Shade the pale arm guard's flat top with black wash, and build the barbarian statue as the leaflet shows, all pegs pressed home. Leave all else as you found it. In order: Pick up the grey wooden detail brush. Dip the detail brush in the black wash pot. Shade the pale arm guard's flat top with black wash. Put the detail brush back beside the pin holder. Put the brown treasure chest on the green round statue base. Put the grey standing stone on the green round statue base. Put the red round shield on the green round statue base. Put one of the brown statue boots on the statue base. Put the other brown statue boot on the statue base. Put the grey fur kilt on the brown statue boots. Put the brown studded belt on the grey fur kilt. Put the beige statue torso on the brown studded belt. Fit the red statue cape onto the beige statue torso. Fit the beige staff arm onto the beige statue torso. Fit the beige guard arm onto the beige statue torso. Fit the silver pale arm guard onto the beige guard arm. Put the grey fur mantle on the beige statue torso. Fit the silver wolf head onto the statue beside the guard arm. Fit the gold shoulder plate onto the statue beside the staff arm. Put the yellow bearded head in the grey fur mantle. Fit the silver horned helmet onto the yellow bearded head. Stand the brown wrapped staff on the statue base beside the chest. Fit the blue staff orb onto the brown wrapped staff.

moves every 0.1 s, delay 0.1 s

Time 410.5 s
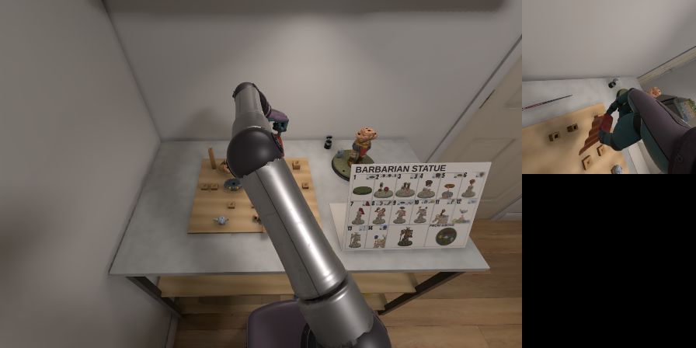C548 R511645428509599492572499570021t515521624i516571625m506545563r490543556l478542551e496571324

R504498500500475500500
R504498500501475501500
R503499500501476501500
R504499500500476501500
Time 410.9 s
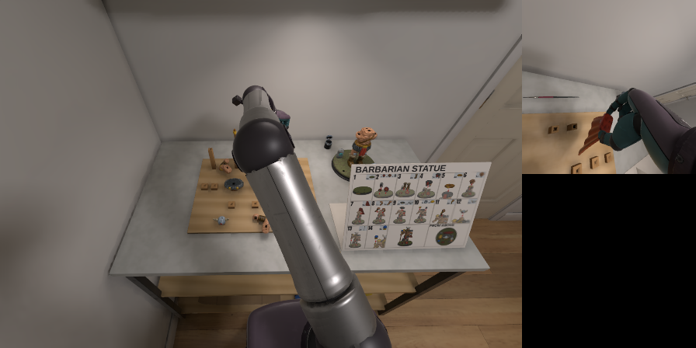C548 R512645428510599496545499589021t515521624i516571625m506545563r490543556l478542551e502564321

R503499500500476500500
R504498501500475500500
R504498501500475500500
R504498501500475500500
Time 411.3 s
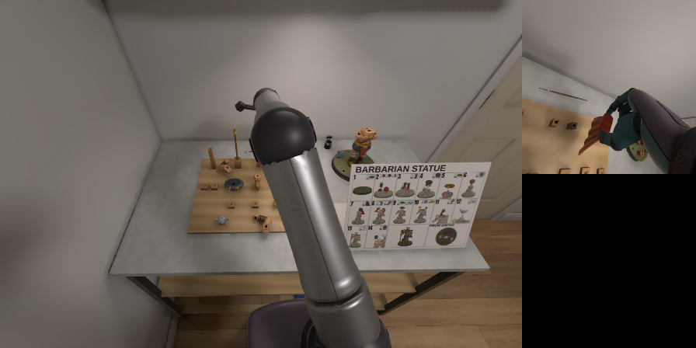C548 R512645429512599498522500598021t515521624i516571625m506545563r490543556l478542551e510559320

R504498500500475500500
R503499500500475501500
R503499500500475501500
R504499500500475501500
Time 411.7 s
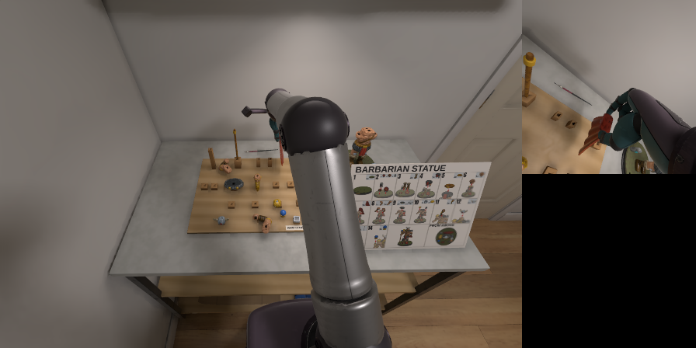C548 R513645429512599501489500599021t515521624i516571625m506545563r490543556l478542551e523556322

R504499500500475500500
R504498501500476500500
R504498501500476500500
R504498501500475501500
